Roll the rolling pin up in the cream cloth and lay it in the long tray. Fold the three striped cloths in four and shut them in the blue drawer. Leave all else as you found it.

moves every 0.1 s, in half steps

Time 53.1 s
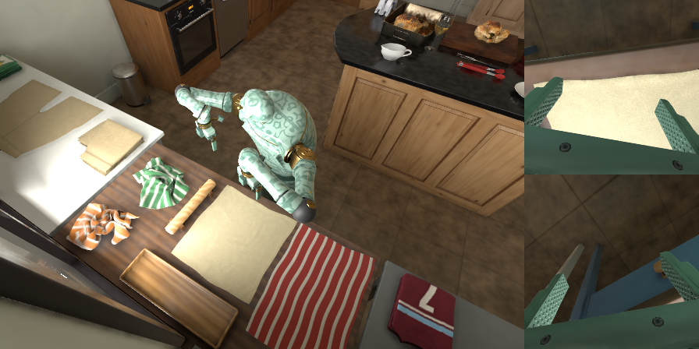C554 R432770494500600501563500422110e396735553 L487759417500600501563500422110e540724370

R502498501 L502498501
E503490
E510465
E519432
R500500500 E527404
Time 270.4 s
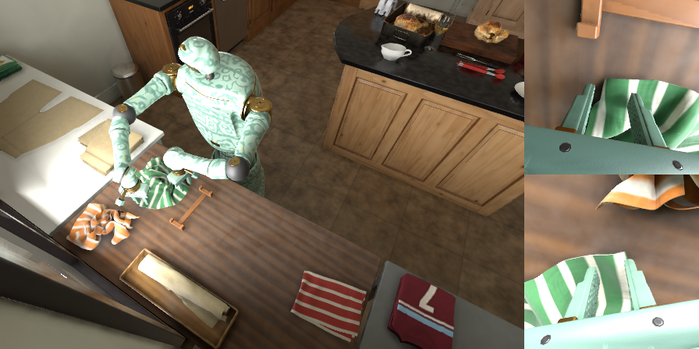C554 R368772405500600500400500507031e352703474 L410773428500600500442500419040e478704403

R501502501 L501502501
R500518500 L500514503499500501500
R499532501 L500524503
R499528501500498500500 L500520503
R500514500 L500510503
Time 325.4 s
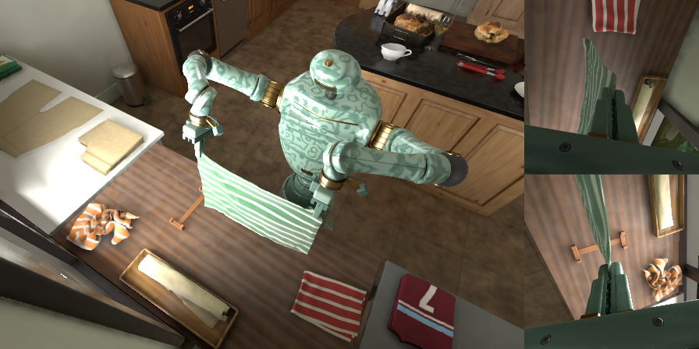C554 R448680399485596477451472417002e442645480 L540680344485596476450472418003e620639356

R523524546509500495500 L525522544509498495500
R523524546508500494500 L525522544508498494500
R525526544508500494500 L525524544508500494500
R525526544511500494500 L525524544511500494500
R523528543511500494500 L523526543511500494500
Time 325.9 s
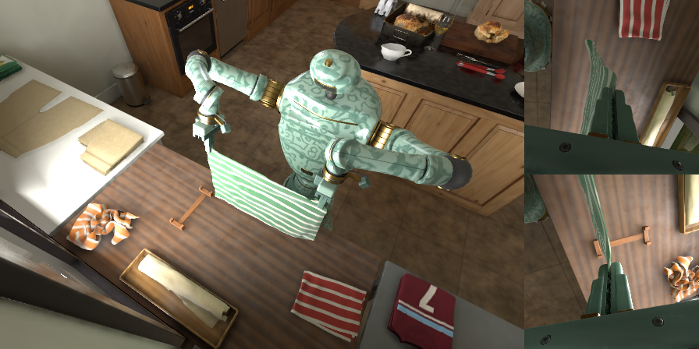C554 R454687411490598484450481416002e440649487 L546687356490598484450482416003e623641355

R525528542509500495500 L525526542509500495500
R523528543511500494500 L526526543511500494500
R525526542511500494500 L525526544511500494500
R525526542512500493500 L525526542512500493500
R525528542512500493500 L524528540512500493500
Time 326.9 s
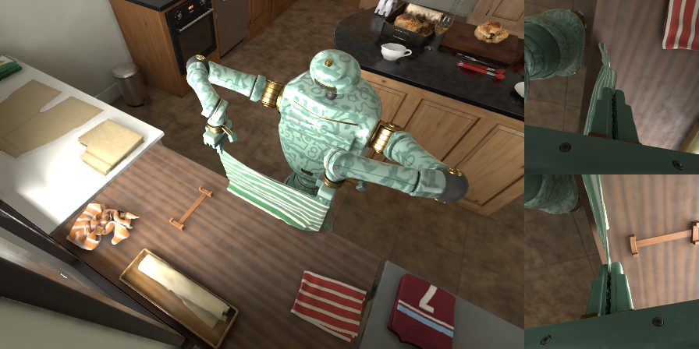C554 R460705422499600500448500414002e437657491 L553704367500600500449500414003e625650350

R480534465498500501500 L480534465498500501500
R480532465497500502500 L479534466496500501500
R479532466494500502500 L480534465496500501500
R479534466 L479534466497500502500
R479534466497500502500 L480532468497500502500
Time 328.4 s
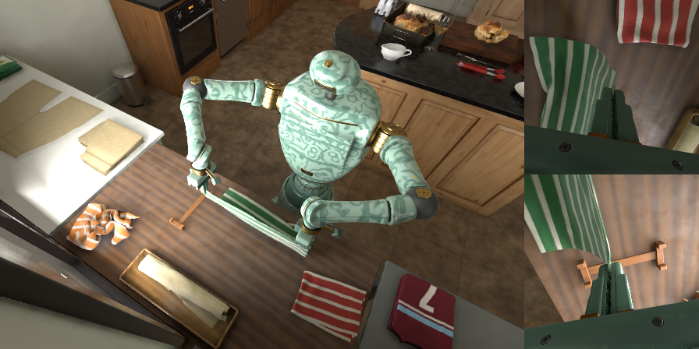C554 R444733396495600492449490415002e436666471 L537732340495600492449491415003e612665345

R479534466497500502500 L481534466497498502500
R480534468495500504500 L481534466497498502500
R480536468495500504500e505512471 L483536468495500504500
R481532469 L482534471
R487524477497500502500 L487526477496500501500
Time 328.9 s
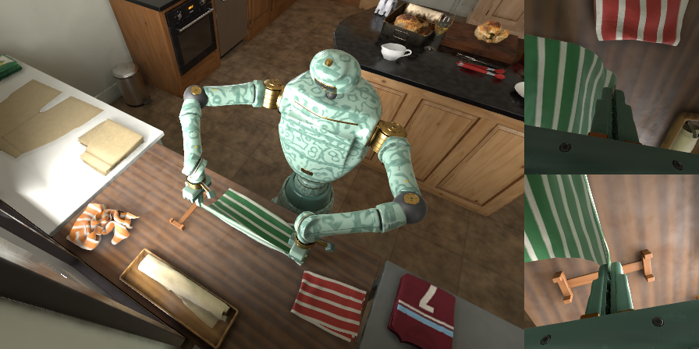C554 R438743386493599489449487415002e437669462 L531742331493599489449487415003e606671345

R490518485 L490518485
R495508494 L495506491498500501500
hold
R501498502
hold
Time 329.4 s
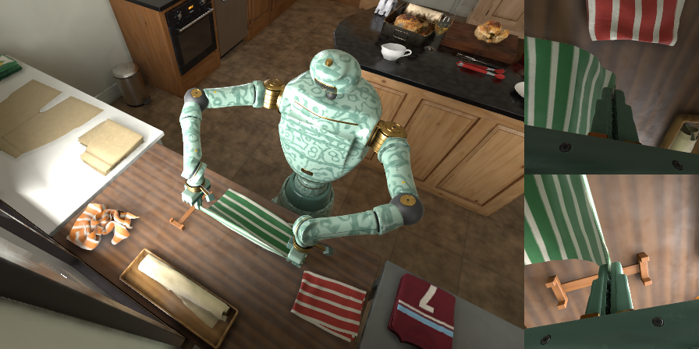C554 R437745384492599488449486415002e437671461 L530744329492599488449486415003e605673345

hold
hold
hold
E499506
E495526
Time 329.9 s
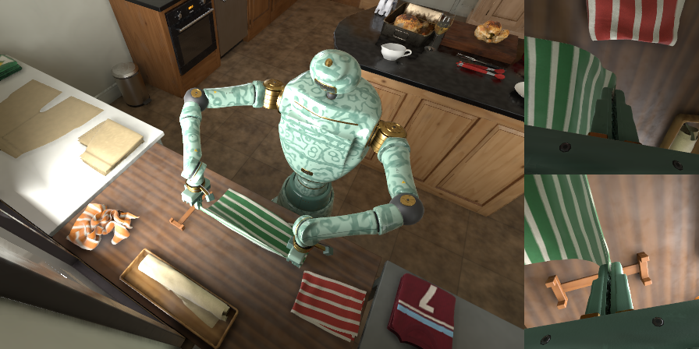C554 R437745384492599488449486415002e437671461 L530744329492599488449486415003e605673345

L501500502 E489553
E485572
E485570
E490548
hold
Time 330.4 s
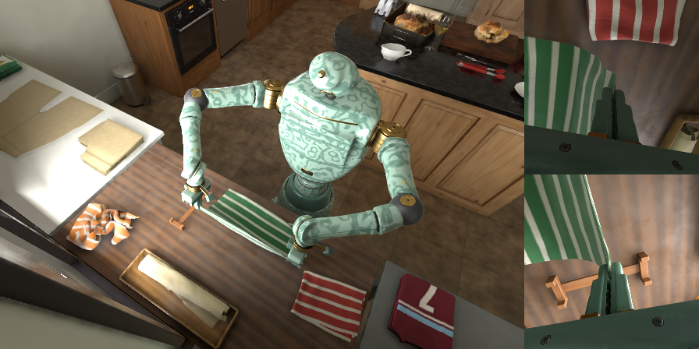C554 R437745384492599488449486415002e437671461 L530744329492599488449486415003e605673345

hold
hold
hold
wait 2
R504488507 L504488507
R508478515 L508478515
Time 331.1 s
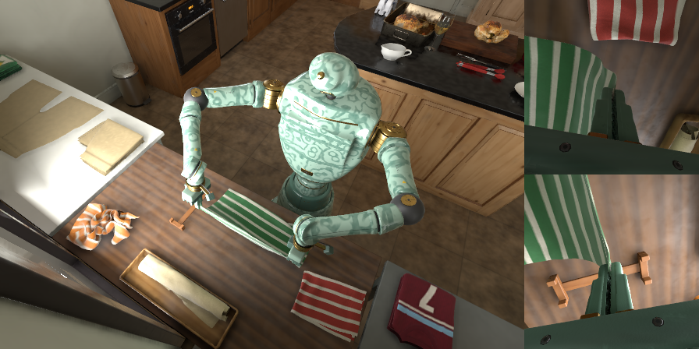C554 R438743385492599488449486415002e437671461 L530742330492599488449486415003e605672345

R512470522501500499500 L512470522501500499500
R514466528 L516464526503500497500
R516462526504500499500 L514462528503500497500
R516460526504500499500 L514460528503500497500
R516460526503498497500 L516462526503500497500
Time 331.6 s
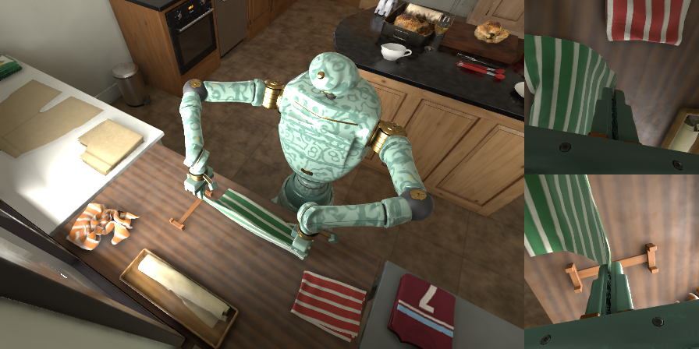C554 R442734392494599490449488415002e436666467 L534733336494599490449489415003e609667345

R514460528503498497500 L516460526503500497500
R516462526503500497500 L516460526
R516462526 L516460526503500497500
R516462526504500499500 L516462526
R516462526504500499500 L516462526503500497500
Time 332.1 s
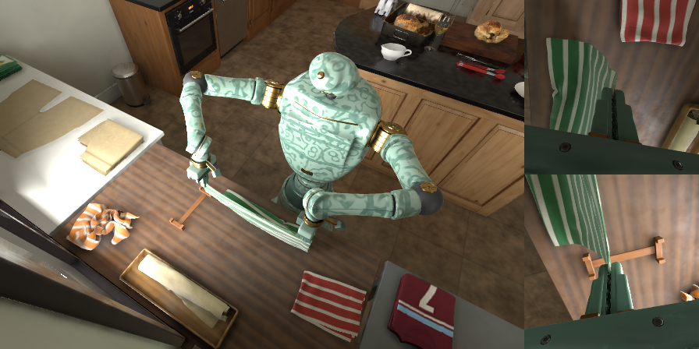C554 R445724398495600493449491414002e436662473 L538723343496600492449491415003e613660346

R517462528503500497500 L516464526504500499500
R517462528503500497500 L516464526504500499500
R517462528506500497500 L516460526503500497500
R514460525 L514460525503500497500
R513456521503500497500 L513458521503500497500
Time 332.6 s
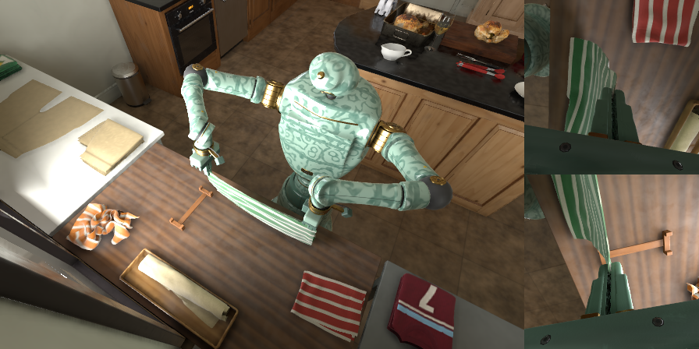C554 R449713405497600495449495414002e437658478 L542713350497600495448494414003e616655348

R512456516504500496500 L510456518504500496500
R509454513506500497500 L506454513506500497500
R507454510506500497500 L505454509506498497500
R505464506 L504464504
R503476503503500497500 L503474503503500497500
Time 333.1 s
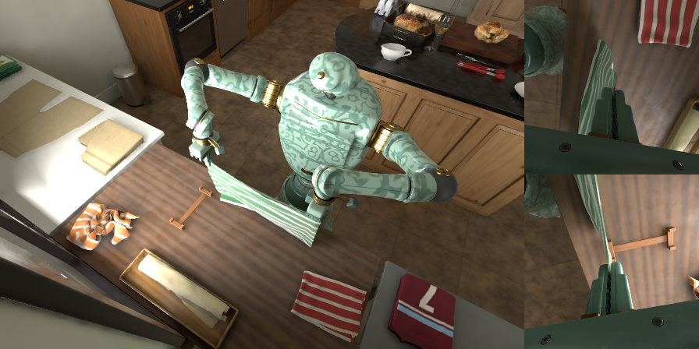C554 R451703408499600499449499414002e438653480 L544702352499600499449499414003e617649350

R499488501
hold
hold
L501498501
R501498501
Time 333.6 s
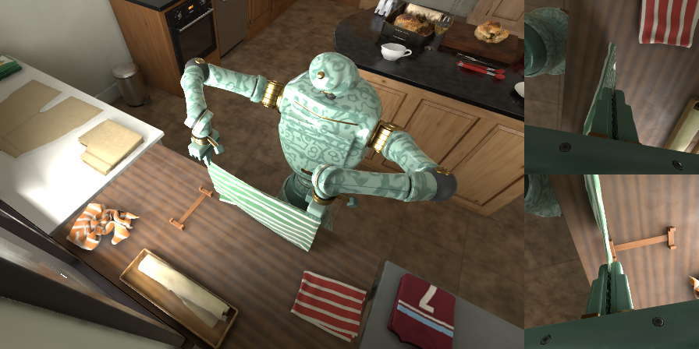C554 R451702408500600500449500414002e439652479 L544701353500600500449500414003e617649350

hold
hold
hold
hold
hold
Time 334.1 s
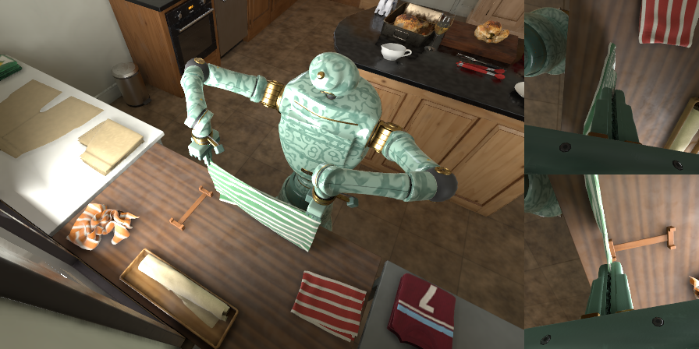C554 R451702408500600500449500414002e439652479 L544701353500600500449500414003e617649350

hold
hold
hold
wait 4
R501496501 L500496500
R500492500 L500492500
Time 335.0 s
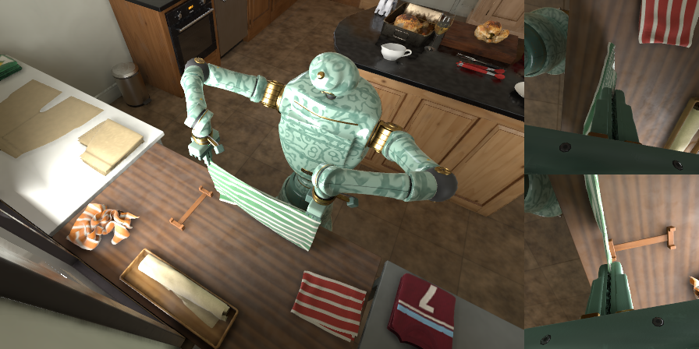C554 R451701408500600500449500414002e439652479 L544701352500600500449500414003e617648350

R500486500 L500486500
R501484499 L500484497
R500482497 L500482497
R499482499501500501500 L501484499
R500486500 L500488500
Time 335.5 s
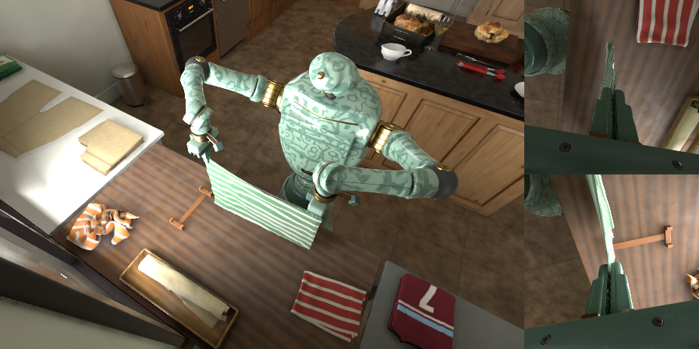C554 R451697407500600500449500414002e439650478 L543697352500600500449500414003e616647351

R500492500 L500492500
hold
hold
L501498501
hold
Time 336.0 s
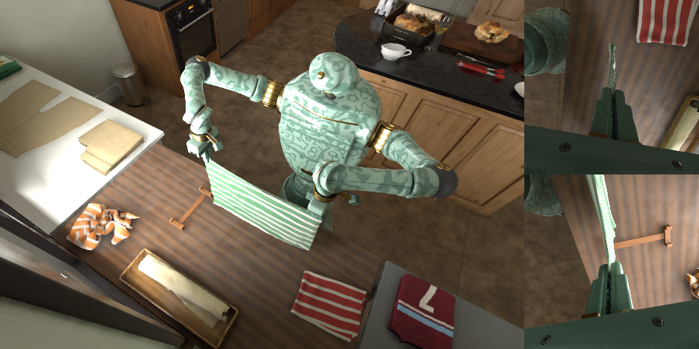C554 R451697407499600500449500414002e440649478 L543696352500600500449500414003e616646351

hold
hold
hold
hold
hold
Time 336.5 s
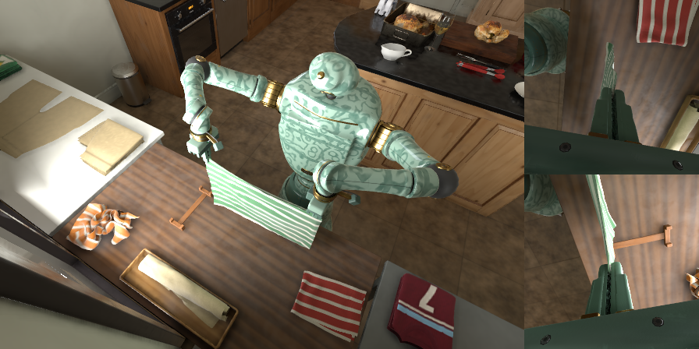C554 R451697407499600500449500414002e440649478 L543696352500600500449500414003e616646352

hold
hold
hold
hold
hold
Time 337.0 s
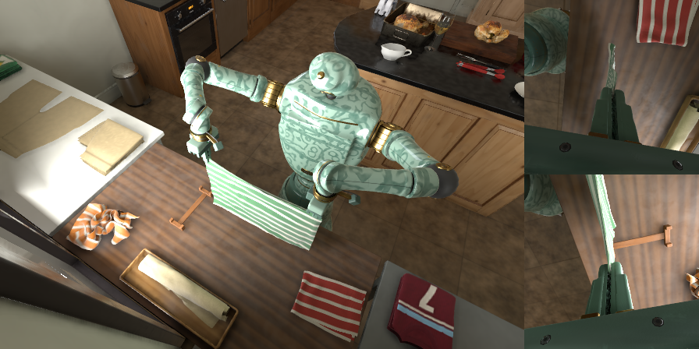C554 R451697407499600500449500414002e440649478 L543696352500600500449500414003e616646352

hold
hold
hold
hold
hold
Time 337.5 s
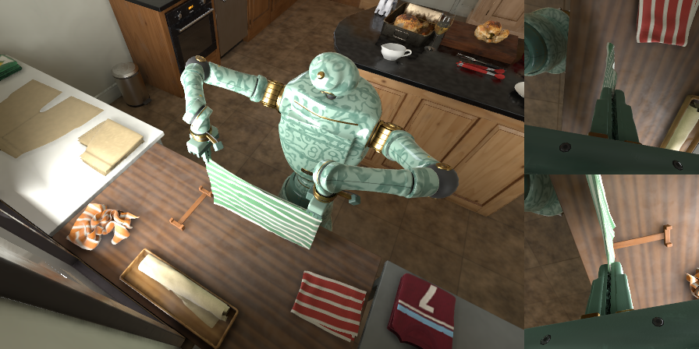C554 R451697407499600500449500414002e440649478 L543696352500600500449500414003e616646352

hold
hold
hold
hold
hold
R503498503 L501498501501500499500
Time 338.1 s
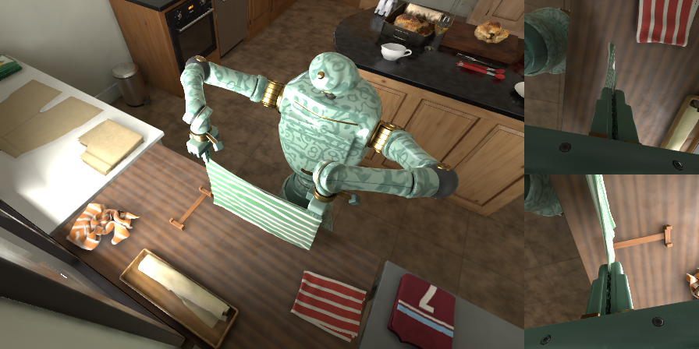C554 R451697407499600500449500414002e440649478 L543696352500600500449500414003e616646352

R508498512503500497500 L508498512
R514496525504500496500 L514498525504500499500
R521496538507500496500 L521496535507500496500
R526496544507500496500 L526496544509500495500
R527498545509500495500 L527496545509500495500e515492505
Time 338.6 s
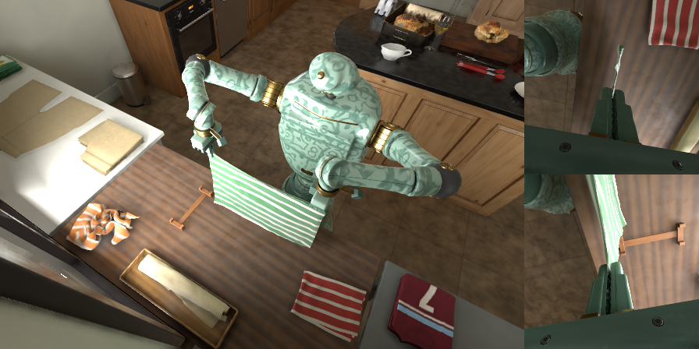C554 R455696414502600504449505414002e439650482 L547695359502600504449505414003e619646352

R527496545509500495500e502498526 L527498545509500495500
R529496547509500495500e502498526 L529498547509500495500
R529498547509500495500e500502527 L529498547509500495500
R529498547510500493500 L529496547509500495500
R526500547510500493500 L527498545510500493500
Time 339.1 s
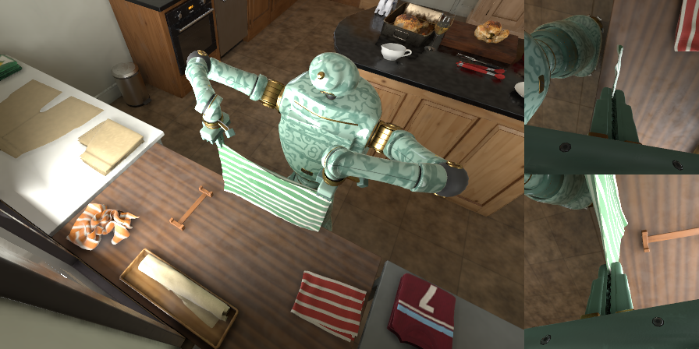C554 R462696426507599512449513415002e439650489 L555695371507599511449513415003e623645352

R529500547510500493500 L527498545510500493500
R529500547510500493500 L526500547510500493500
R527502545510500493500 L529502547510500493500
R527504545510500493500 L527506545512500495500
R527506545512500492500 L527508545513500494500
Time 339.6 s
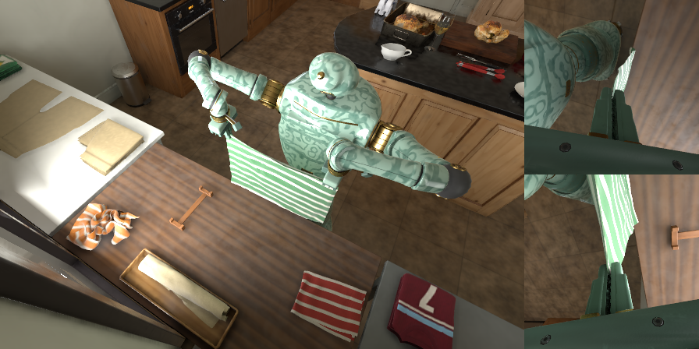C554 R469696438512597520450524417002e439654495 L562696383512597520450523417003e625647352

R526508544510500493500 L526508544512500492500
R519508534509500495500 L521506535509500495500
R513506523507500496500 L513504523506500497500
R508502512 L508502512
L503500503501500499500
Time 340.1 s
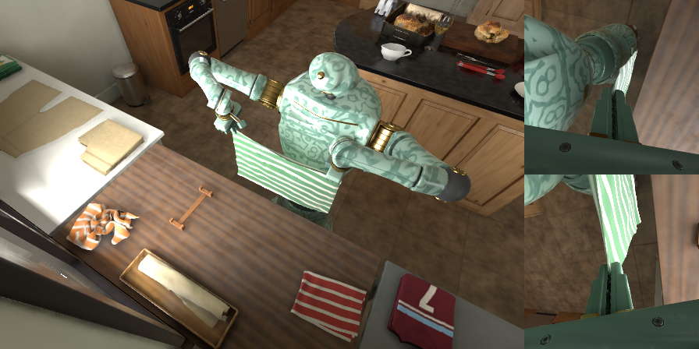C554 R474698446516595527451531419002e438656498 L567697391516595527451531419003e626650351

hold
L500500500
hold
hold
hold
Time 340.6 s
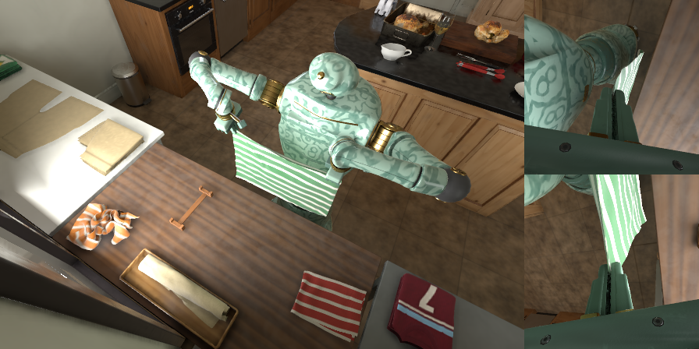C554 R474698446516595527451531419002e438656498 L567697390516595527451531419003e626650351

hold
hold
hold
hold
hold
